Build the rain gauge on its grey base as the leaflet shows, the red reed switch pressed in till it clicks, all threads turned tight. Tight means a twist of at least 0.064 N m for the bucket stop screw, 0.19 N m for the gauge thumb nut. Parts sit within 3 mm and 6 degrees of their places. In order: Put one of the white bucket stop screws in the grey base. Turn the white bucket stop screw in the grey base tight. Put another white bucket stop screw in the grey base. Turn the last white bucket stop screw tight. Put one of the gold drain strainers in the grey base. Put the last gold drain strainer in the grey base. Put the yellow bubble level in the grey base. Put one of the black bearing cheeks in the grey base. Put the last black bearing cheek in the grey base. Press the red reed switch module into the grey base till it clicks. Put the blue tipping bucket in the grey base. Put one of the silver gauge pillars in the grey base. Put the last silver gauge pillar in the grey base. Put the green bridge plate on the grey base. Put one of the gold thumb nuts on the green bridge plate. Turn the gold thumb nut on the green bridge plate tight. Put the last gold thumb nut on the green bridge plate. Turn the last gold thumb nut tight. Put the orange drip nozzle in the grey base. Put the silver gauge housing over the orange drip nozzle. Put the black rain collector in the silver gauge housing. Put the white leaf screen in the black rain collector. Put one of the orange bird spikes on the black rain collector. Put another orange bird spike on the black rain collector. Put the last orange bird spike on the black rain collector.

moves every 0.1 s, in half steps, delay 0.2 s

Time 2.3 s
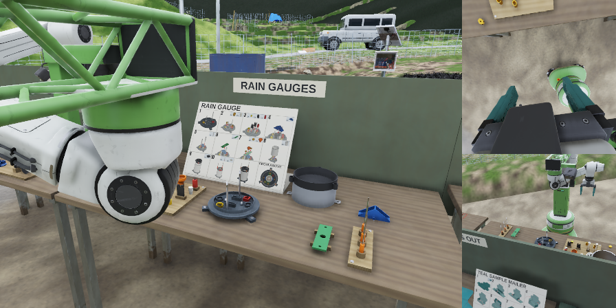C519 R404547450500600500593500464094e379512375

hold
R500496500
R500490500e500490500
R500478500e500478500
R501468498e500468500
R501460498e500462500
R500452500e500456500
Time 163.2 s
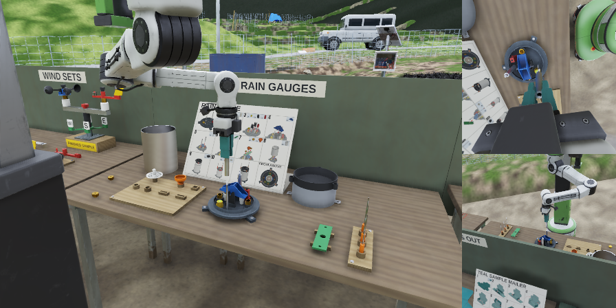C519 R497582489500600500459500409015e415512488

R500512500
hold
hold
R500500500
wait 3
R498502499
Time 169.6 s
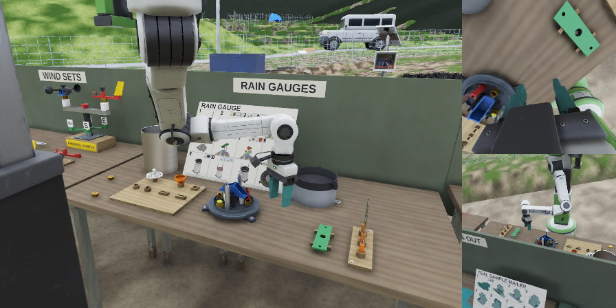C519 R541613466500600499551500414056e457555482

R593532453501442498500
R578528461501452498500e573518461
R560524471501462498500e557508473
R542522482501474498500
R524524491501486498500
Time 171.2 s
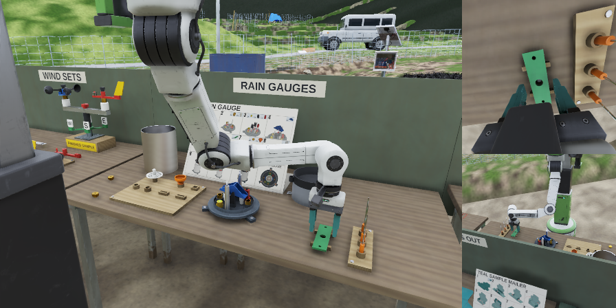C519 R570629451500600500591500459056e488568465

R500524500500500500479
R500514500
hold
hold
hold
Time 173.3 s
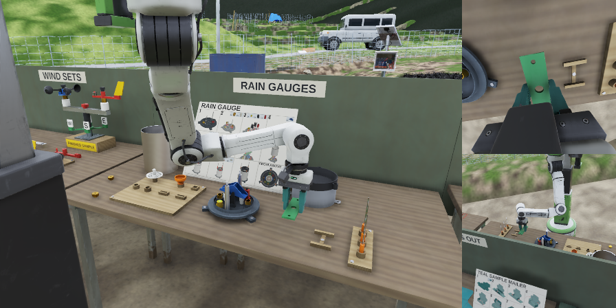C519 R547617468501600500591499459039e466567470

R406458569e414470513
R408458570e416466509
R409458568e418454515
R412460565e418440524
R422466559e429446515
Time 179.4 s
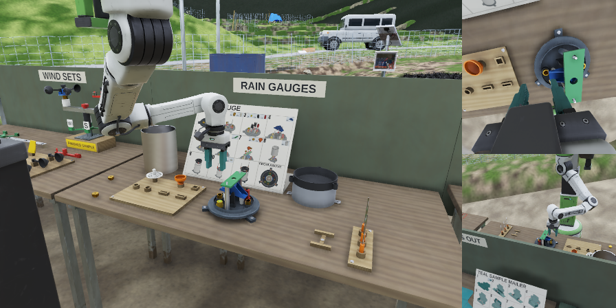C519 R483602514500600500591500458047e408549485

B512555500
B511549500
B509541500
B507532500
B504521500
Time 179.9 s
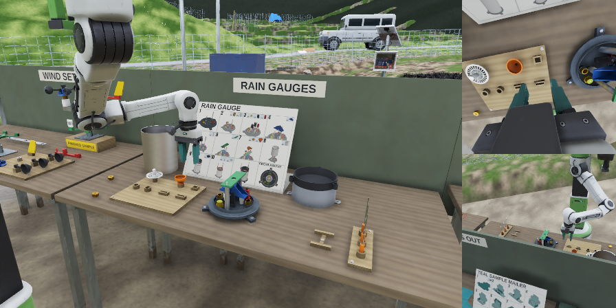C519 R458602531500600500591500458047e382549502

B502509500
hold
hold
hold
R486502498500500500493
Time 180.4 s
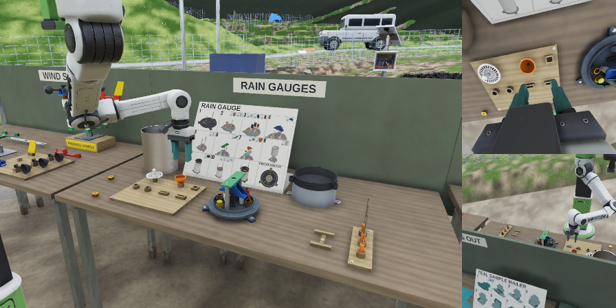C519 R452602535500600500591500458047e374549508

R469508496500498500500
R450512494
R431516492500498500500
R409522491500496500500
R393526488500494500500
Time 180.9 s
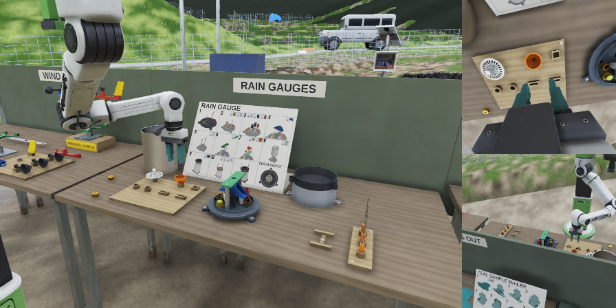C519 R443604534500600500591500459040e368549504

R384528488500494500500e424478421
R382530487500494500500
R381530486
R381528486499496502500
R381528486500494500500
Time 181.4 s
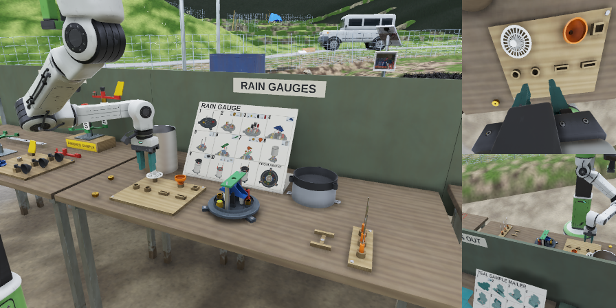C519 R414611531500600500593500464040e349545483

R381530486500494500500
R381530486500494500500
R386528489500494500500
R399524490
R418522491499496502500
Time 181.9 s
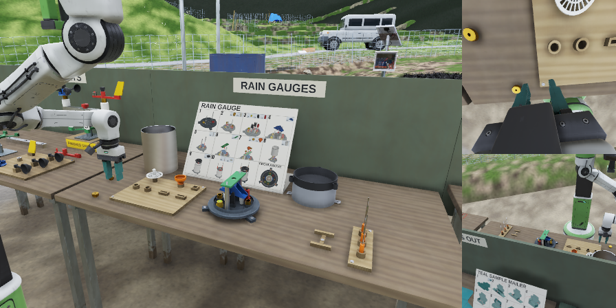C519 R382619527500600500595500469040e338538462

R442522493
R462526496
R481526498
R494524499
R500516500
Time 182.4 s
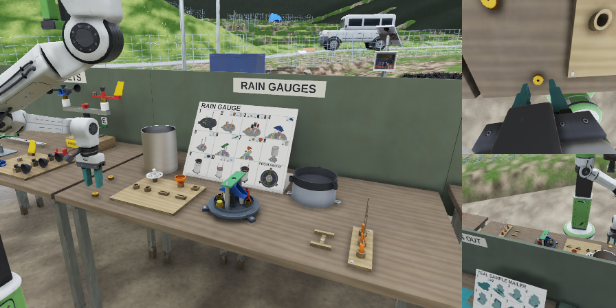C519 R364626525500600500596500471040e336536454

hold
R502502501
hold
R500500500
hold
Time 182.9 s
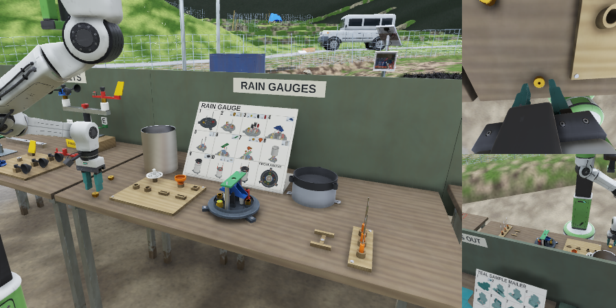C519 R364629525500600500596500471040e337538454

hold
R500512500
R501524498
R501530498
R501526498500500500460e505508504
R500516500
hold
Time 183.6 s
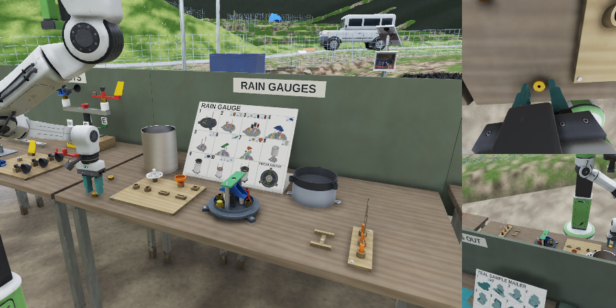C519 R364633525500600500596500471040e338540454

hold
hold
hold
hold
hold
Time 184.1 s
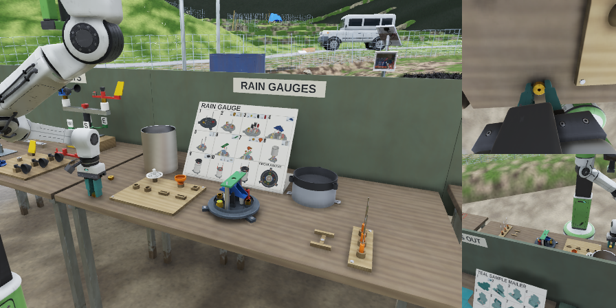C519 R364635525500600500596500471025e339541455

R500496500
R500484500
R500468500
R500446500
R503428499
R513410495500498500500
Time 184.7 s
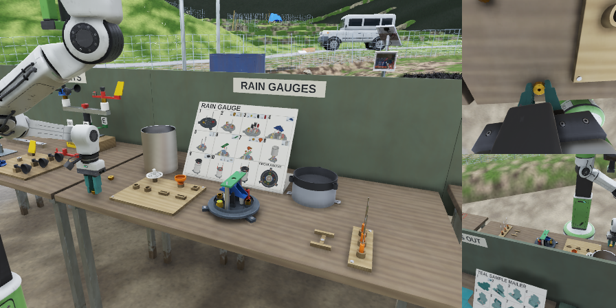C519 R364631525500600500596500471024e338539455

R528400491500494500500
R553410485500490500500
R576428478498488499500e493486510
R599452473498484499500e503506521
R611472470500480500500
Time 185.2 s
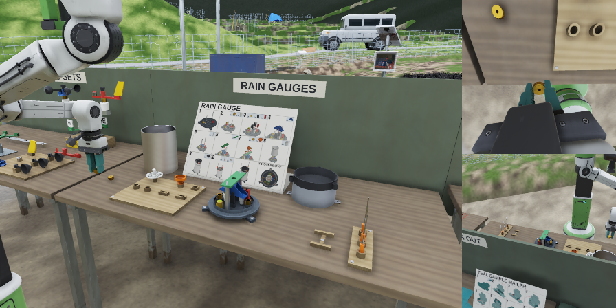C519 R373607523499600500597501476024e333530452

R619486467500480500500
R622492466499480497500
R622492466499480497500
R621492468500480500500
R621492468500478500500e563560569
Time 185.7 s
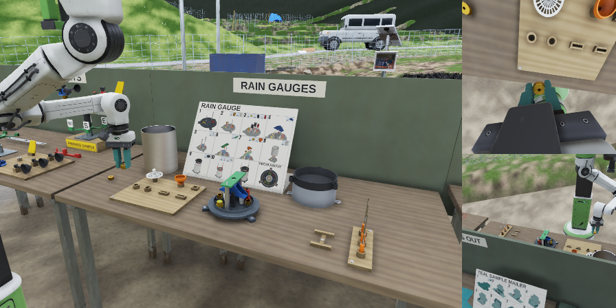C519 R403601514500600500600500494024e338538460

R621492468500478500500e558532598
R620492465500480500500e561504625
R620492465500480500500e575492638
R620492465498478499500e593490636
R622490466499478497500e612488629
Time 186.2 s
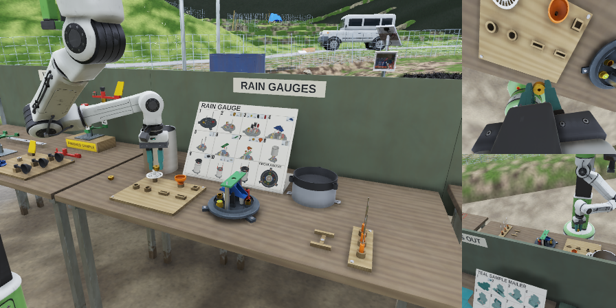C519 R436599505499600500599501513024e354549484

R621490468501480498500e627494610
R620492465500480500500e639488595
R620492465500480500500e643492571
R619492467501480498500e642490555
R608492471501480498500e627498530
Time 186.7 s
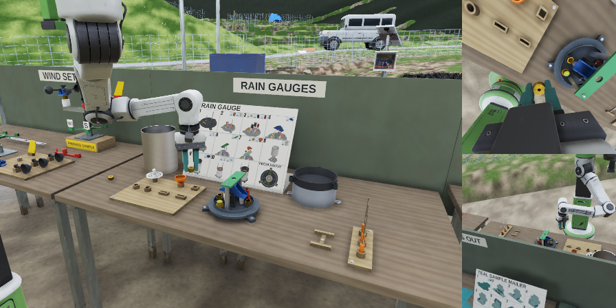C519 R468597497499600500595501532024e385547516

R593492475501484498500e606508510
R574496479499488497500e579512497
R553502485499490497500
R530512492
R514522498500498500500
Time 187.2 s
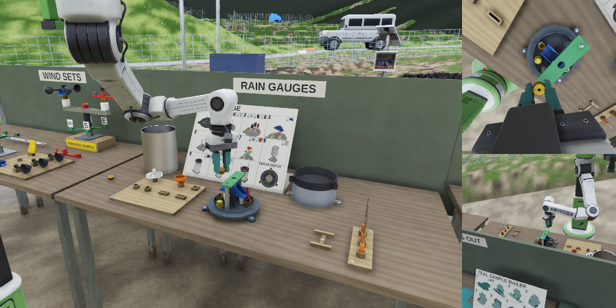C519 R493596490500600500589500546024e417547523

R504524500
R500520500
R498512499
R500506500
hold
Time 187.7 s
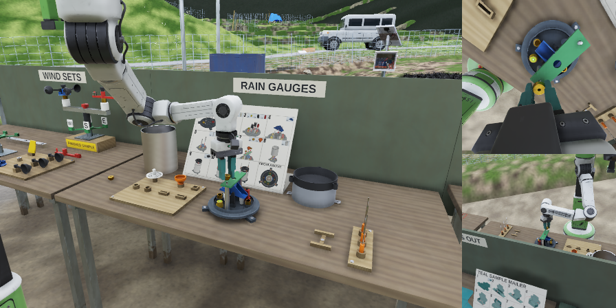C519 R496601489500600500588500547024e420550521

hold
hold
R500502500
R502506501
R502508501
R501508498
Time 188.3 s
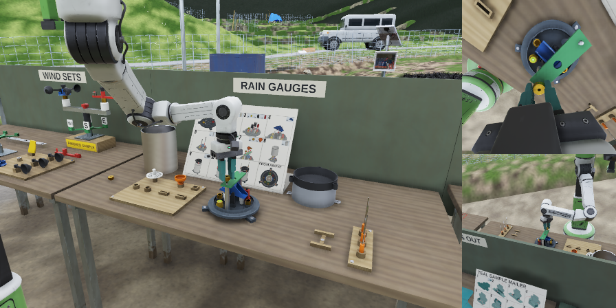C519 R496602489500600500588500547024e420551521

R501508498
R500508500
R500506500
R500500500
hold
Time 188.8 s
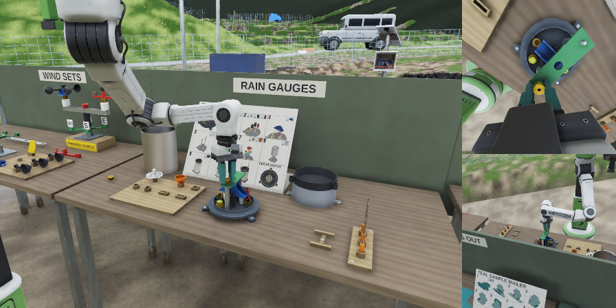C519 R497604489500600500588500547024e420551520

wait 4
R502500501500522500500
R502500501500548500500
R500500500501572498500e512460530
R499500502501592498500
R499500502500602500500
R502500501500602500500e521448530
